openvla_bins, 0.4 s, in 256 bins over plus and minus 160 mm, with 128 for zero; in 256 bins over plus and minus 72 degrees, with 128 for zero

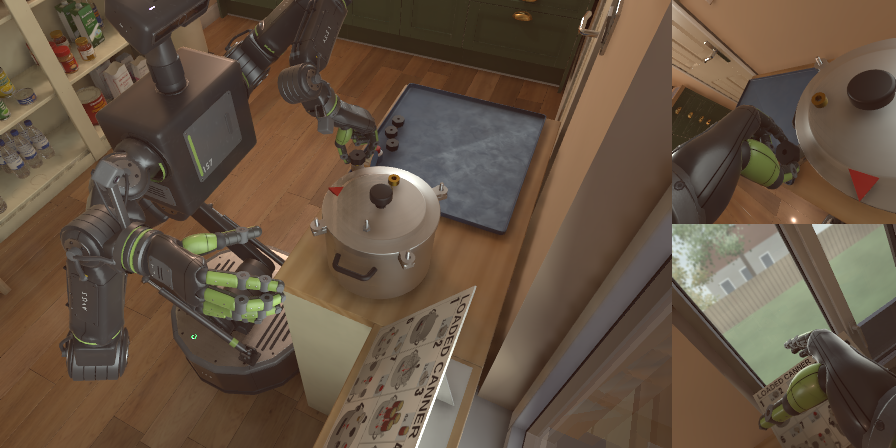R -92 44 604, 93 -9 35, 34 56 -75, 96, tips 15 -12 123, 21 106 124, 4 106 125, -13 107 122, -28 104 102. L 47 -148 1040, 4 64 77, -96 25 -15, 17, tips 17 -24 124, 15 -69 125, 6 -43 71, -10 -40 63, -21 -39 57. Base. Camera 898, -4 -64 -77

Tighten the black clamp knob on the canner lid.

128 128 128 128 128 128 255 128 128 128 128 128 128 128 128 128 128 128 128 128 128 128 128 128 128 132 176 186 6 128 126 127 128 128 128 128 128 125 128 127 125 128 127 125 128 128 128
